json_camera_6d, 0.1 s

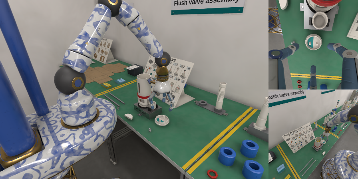R 150 84 872, 7 90 44, 98 -14 15, 89, tips 0 -52 147, 46 26 146, -45 26 146. Base. Camera 593, -8 -89 -45
{"arm": {"position": [0.150, 0.084, 0.872], "rotation": [-0.193, -0.420, 0.887, 0.979, -0.143, 0.145], "gripper": 0.089, "thumb": [0.000, -0.052, 0.147], "index": [0.046, 0.026, 0.146], "middle": [-0.045, 0.026, 0.146]}, "base": [0.000, 0.000, 0.000]}

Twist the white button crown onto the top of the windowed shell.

{"arm": {"position": [0.152, 0.113, 0.888], "rotation": [-0.111, -0.434, 0.894, 0.991, -0.115, 0.067], "gripper": 0.089, "thumb": [0.000, -0.053, 0.147], "index": [0.046, 0.026, 0.146], "middle": [-0.045, 0.027, 0.146]}, "base": [0.000, 0.000, 0.000]}
